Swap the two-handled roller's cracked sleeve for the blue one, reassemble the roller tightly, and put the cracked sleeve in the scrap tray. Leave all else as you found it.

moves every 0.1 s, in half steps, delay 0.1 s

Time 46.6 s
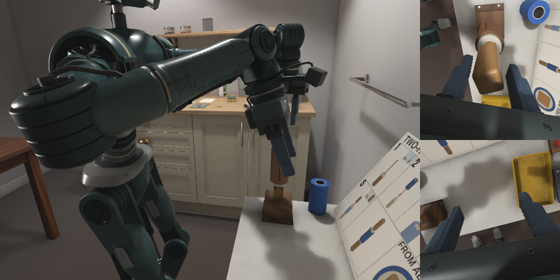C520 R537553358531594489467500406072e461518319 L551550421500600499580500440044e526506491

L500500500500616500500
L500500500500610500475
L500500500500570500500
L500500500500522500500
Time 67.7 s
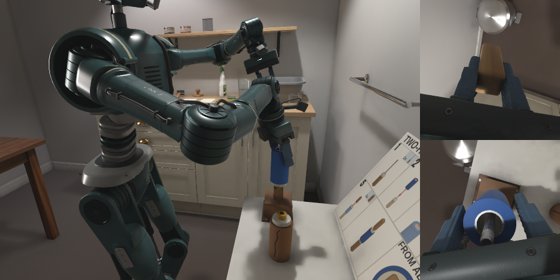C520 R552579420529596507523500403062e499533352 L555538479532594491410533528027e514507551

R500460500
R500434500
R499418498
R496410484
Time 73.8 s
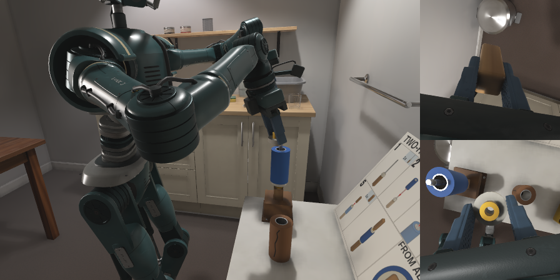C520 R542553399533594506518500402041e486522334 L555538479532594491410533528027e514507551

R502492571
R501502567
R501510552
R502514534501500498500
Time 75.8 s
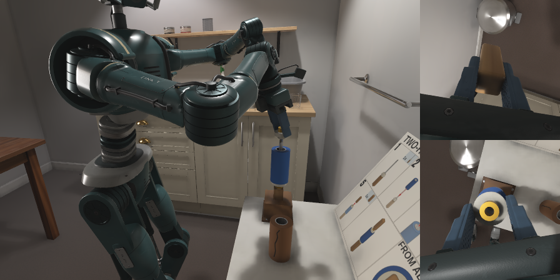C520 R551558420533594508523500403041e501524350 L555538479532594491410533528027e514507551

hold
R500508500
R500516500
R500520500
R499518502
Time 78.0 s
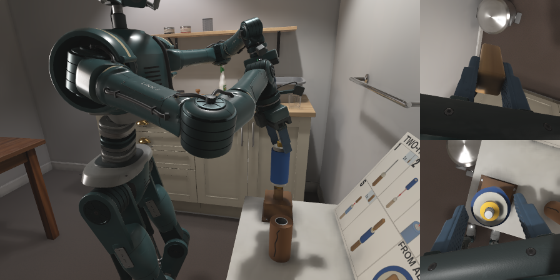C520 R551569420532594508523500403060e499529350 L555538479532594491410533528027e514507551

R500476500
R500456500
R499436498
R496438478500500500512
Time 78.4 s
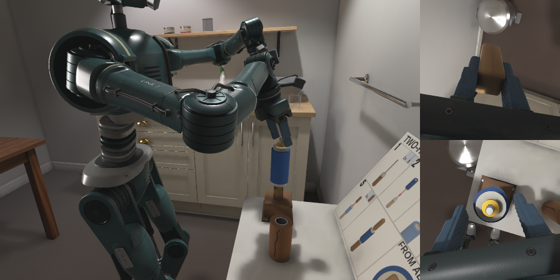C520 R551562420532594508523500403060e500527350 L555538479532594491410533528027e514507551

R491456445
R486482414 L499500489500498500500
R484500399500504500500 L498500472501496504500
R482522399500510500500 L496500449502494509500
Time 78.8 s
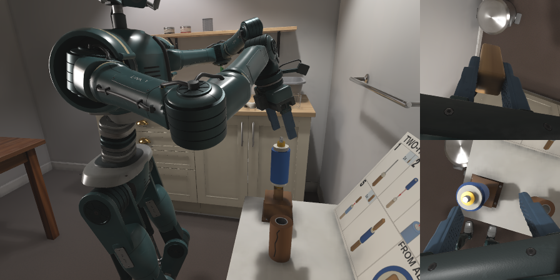C520 R548555405533594507522500403072e492523339 L555538476531595492409532526027e515507549

R484544406500520500500 L495502425500490513500
R486562414500528500500 L494502407502486515500
R487574423500534500500 L492502393503486518500
R489582432502534501500 L492502387503486518500
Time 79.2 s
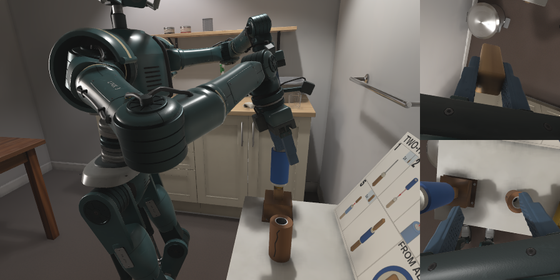C520 R545564388534594502507500400072e482525331 L554538461522597495405523520027e522506537

R490586441502532501500 L492504385501484517500
R493584454500526500500e470516489 L492504385501484517500e515484379
R496576472500518500500 L490502386501484519500e504470380
R498562487 L491502397501486517500e494472392
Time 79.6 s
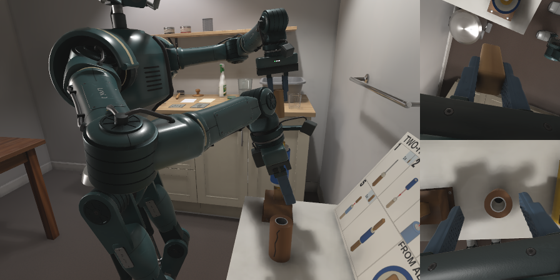C520 R543584377533594496485500401072e472531326 L551539434507600499401507508027e527501505

R497546495 L495506417500488513500
R500526500 L498514443500492508500
R500510500 L499522468
L500528487499498502500
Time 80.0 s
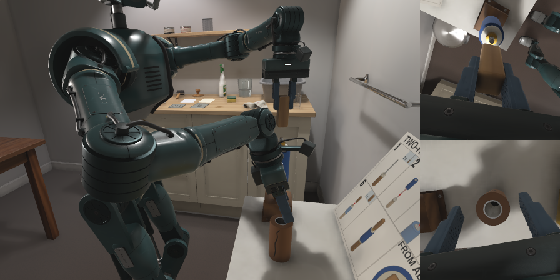C520 R543590376533594495485500401072e471533327 L551541421500600500400500502027e526501491

R500500500 L499528496
L499522498
L500510500
hold
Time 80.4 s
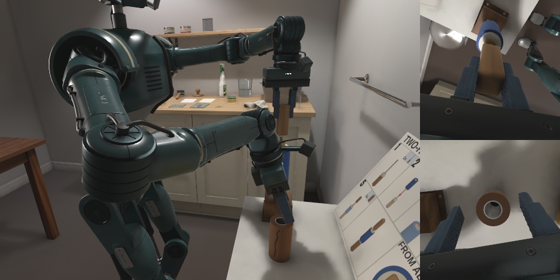C520 R543591376533594495485500401072e471533327 L550546420500600500400500501027e526503490

hold
hold
L498504499
L498510499
L498512499
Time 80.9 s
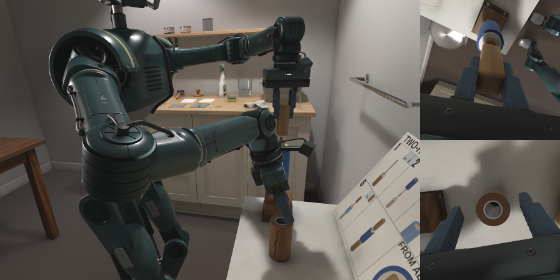C520 R543591376533594495485500401072e471533327 L550546421500600500400500501027e526503491

L500512500
L500512500
L500510500
L500510500
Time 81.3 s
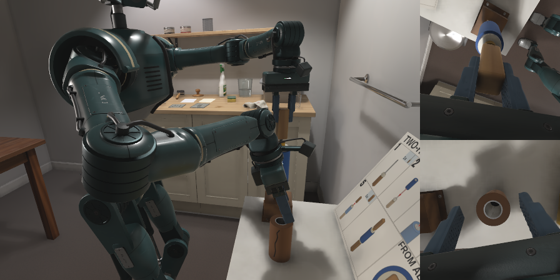C520 R543590376533594495485500401072e471533327 L550549421500600500400500501027e526505491

L500510500
hold
hold
hold
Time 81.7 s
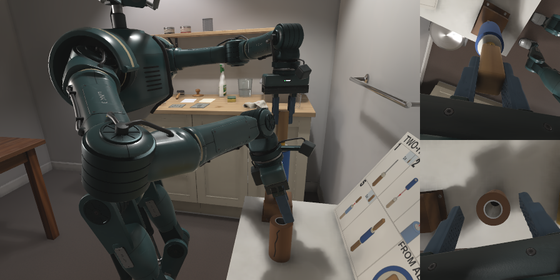C520 R543590376533594495485500401072e471533327 L550550421500600500400500501027e526505491

L500506500499546502500
L500506500499592502500
L498506499499614502500
L498506499498614501500
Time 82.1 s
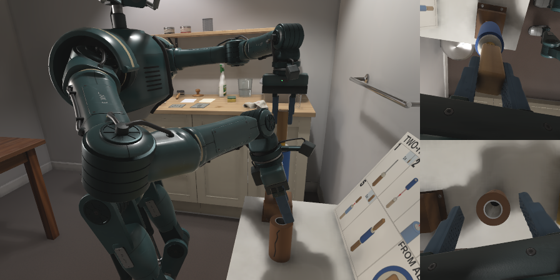C520 R543590376533594495485500401072e471533327 L550550421500600500409500541027e526505491

L500506500498616501500
L500506500499616502500
L501506498499616502500
L498506499499616502500
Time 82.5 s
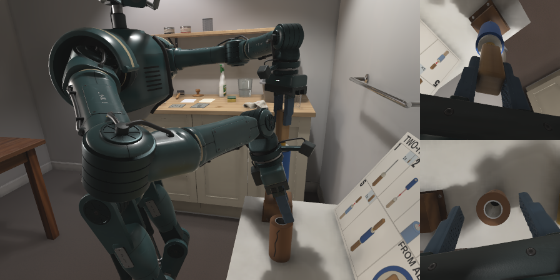C520 R543590376533594495485500401072e471533327 L550550420500600500477500597027e526505491

L500506500498616501500
L500506500498616501500
L500506500499616502500
L499506498499616502500
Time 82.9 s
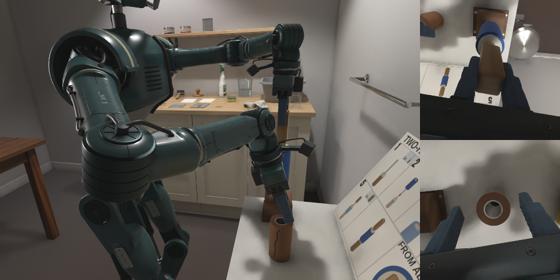C520 R543590376533594495485500401072e471533327 L550550421500600500546500589027e526505491

R500500500 L498506499499616502500
L498506499499616502500
L498506499499616502500
L498506499499616502500
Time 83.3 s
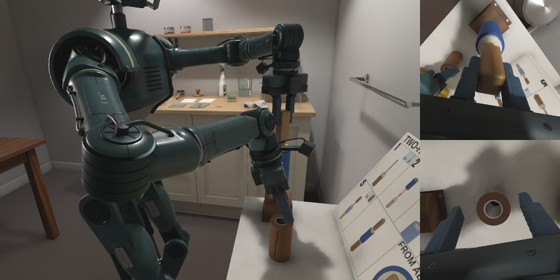C520 R543590376533594495485500401072e471533327 L550550421500600500599500517027e526505491

L498506499499616502500
L500506500499616502500
L501506498499616502500
L499506498499616502500
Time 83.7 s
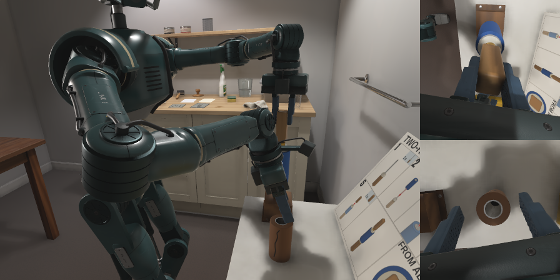C520 R543590376533594495485500401072e471533327 L550550421500600500585500448027e526505491

L498506499499616502500
L498506499499616502500
L498506499499616502500
L498506499499616502500
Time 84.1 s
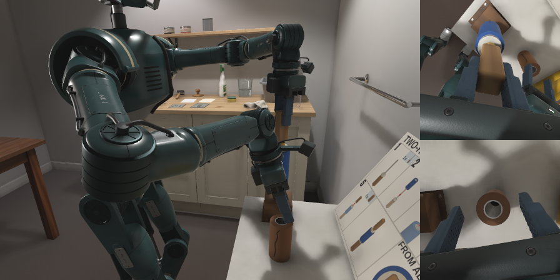C520 R543590376533594495485500401072e471533327 L550550420500600500510500401027e526505491

L498506499499616502500
L498506499499616502500
L498506499498616501500
L498506499498608501500
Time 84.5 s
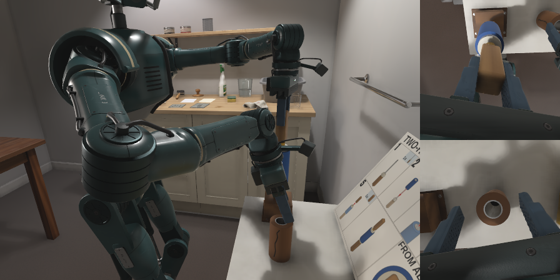C520 R543590376533594495485500401072e471533327 L550550420500600500443500418027e526505491

L498506499499570502500
L499506498499530502500
hold
hold
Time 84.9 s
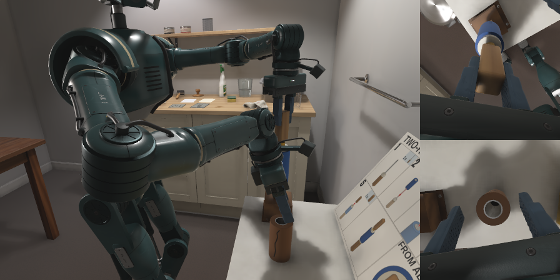C520 R543590376533594495485500401072e471533327 L550550420500600500414500449027e526505491

L500506500499498502517
L500506500499494502500
L500506500500486500500
L500500500500472500500
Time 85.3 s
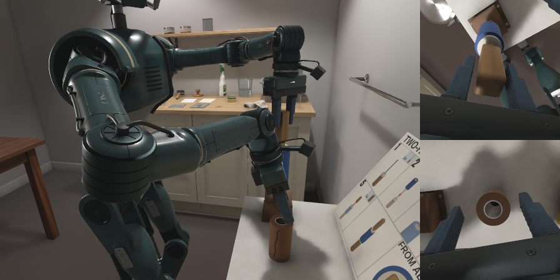C520 R543590376533594495485500401072e471533327 L550551420500600500416500446043e526505491

L498498499500444500500
L498498499500416500500
L500498500500402500500
L502498501500400500500
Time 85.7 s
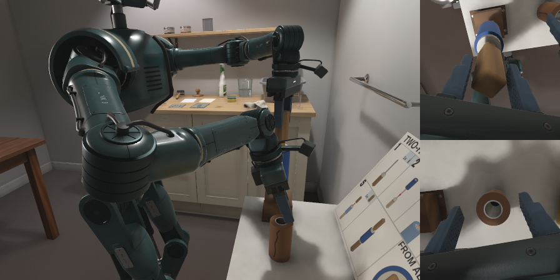C520 R543590376533594495485500401072e471533327 L550551420500600500456500410044e526505491

L500498500500398500500
L500498500500398500500
L500498500500400500500
L500498500502406501475
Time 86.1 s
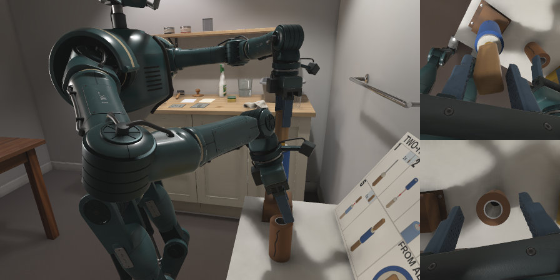C520 R543590376533594495485500401072e471533327 L550550420500600499518499402044e526505491

L500498500502440501500
L500500500500482500500
L500500500500512500500
L500500500500528500500
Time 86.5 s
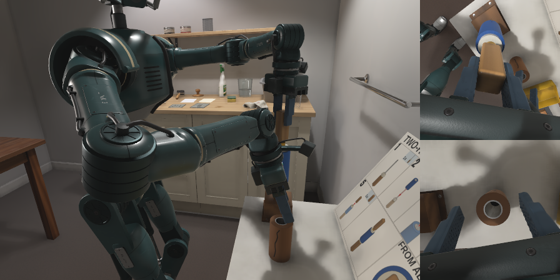C520 R543590376533594495485500401072e471533327 L550550420500600500549500413027e526504491

L498500499500556500500
L500502500498584499500
L500502500498600499500
L500502500498602499500
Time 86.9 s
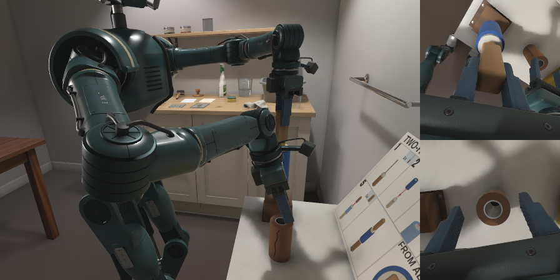C520 R543590376533594495485500401072e471533327 L550550421500600500497500400027e526504491

L501502498498602499500
L501502498498600501500
L501502498498600501500
L499502498498594499500
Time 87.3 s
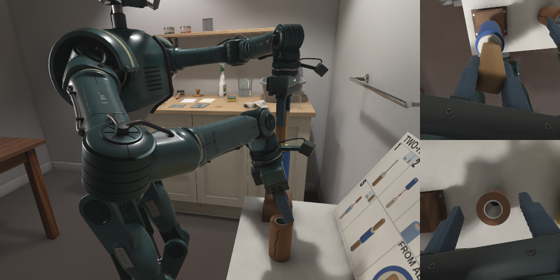C520 R543590376533594495485500401072e471533327 L550550421500600500438500421027e526504491

L499500498498562499500
hold
L501500498498504501500
hold
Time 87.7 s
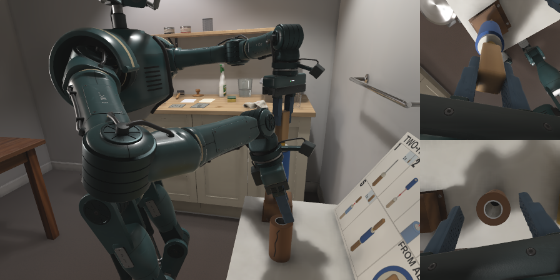C520 R543590376533594495485500401072e471533327 L550550421500600500414500448027e526504491

hold
L500500500498498501517
L500500500498494501500
L500502500500486500500
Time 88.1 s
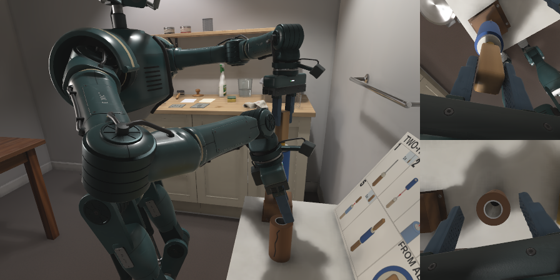C520 R543590376533594495485500401072e471533327 L550550420500600500415500447041e526505491

L500500500500472500500
L500500500500438500500
L500500500500404500500e501504498
L500500500500386500500
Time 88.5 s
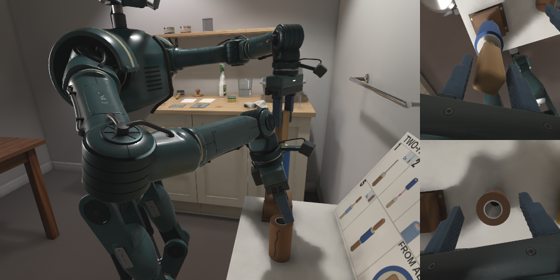C520 R543590376533594495485500401072e471533327 L550550420500600500444500417044e526505491

L500500500500382500500
L500498500500384500500
L500500500502384501500
L500500500502384501500
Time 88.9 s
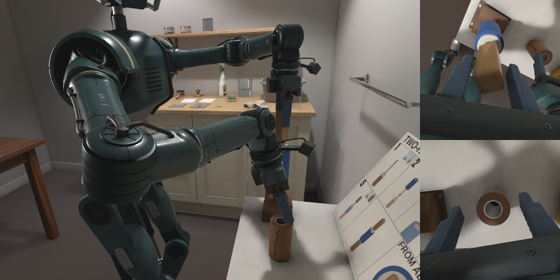C520 R543590376533594495485500401072e471533326 L550550420500600500524500403044e526505491

L500502500500384500500
L500500500500384500500
L500500500500382500500e501506502
L500500500502384501500
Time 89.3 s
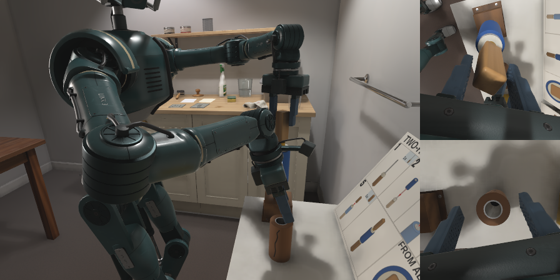C520 R543590376533594495485500401072e471533327 L550550420500600499588500453044e526505491

R500500500500502500500 L500502500502384501500
L500502500502384501500
L500500500500384500500
L500500500501382498500
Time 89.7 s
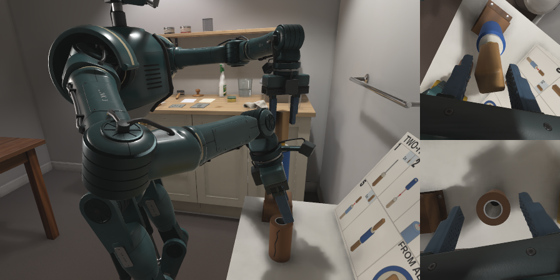C520 R543590376533594495484500401072e471532327 L550550420499600500594501533044e526505491

L500500500502382499500
L500500500502384501500
L500500500500384500500
L500500500500384500500
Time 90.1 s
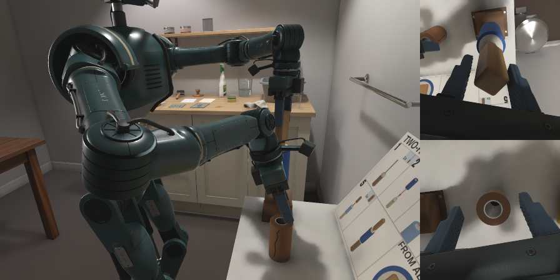C520 R543590376533594495484500401072e471532327 L550550420500600500548500588044e526505491

L500500500500384500500
L500500500502384501500
L500500500502392501475
L500500500500432500500
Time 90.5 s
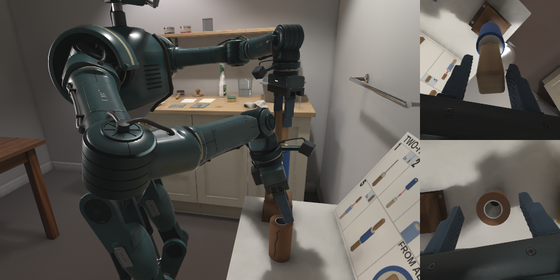C520 R543590376533594495484500401072e471532327 L550550420500600500460500591041e526505491

L500500500500476500500
L500500500500510500500
L500500500500530500500
L500500500500564500500
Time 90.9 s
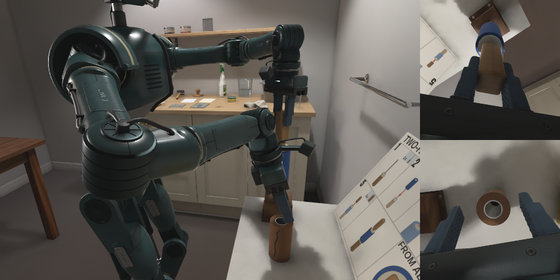C520 R543590376533594495484500401072e471532327 L550550420500600500458500591027e526505491

L500500500500596500500
L500500500500612500500
L500500500498616499500
L500500500498616499500
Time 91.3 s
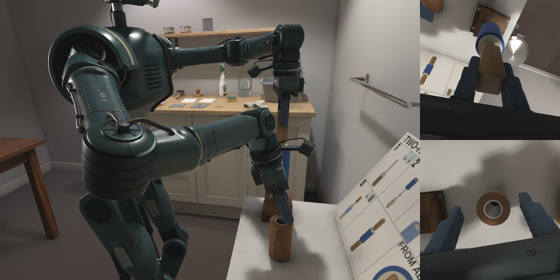C520 R543590376533594495484500401072e471532327 L550550421500600500530500595027e526505491

L500500500498616499500
L501500498498618499500
L501500498498618501500
L501500498498616501500
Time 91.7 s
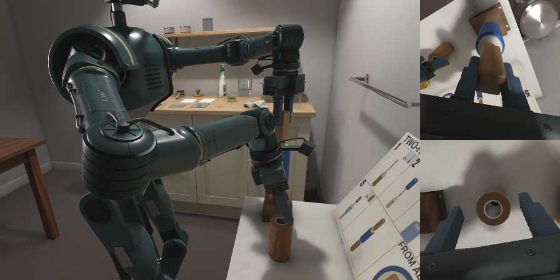C520 R543590376533594495484500401072e471532327 L550550421500600500586500550027e526505491

L499500498498616501500
L499500498498616501500
L499500498498618501500
L498500499498618501500
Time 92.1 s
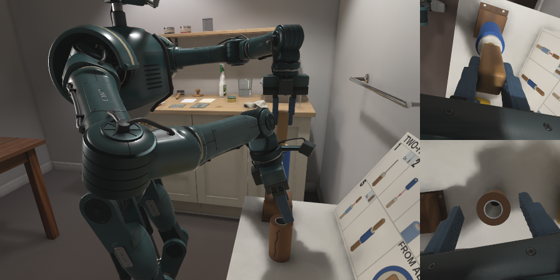C520 R543590376533594495484500401072e471532327 L550550421500600501596500470027e526504491

L498500499498616501500e501510504
L498500499497616503500
L501500498499616504500
L499500498499618502500
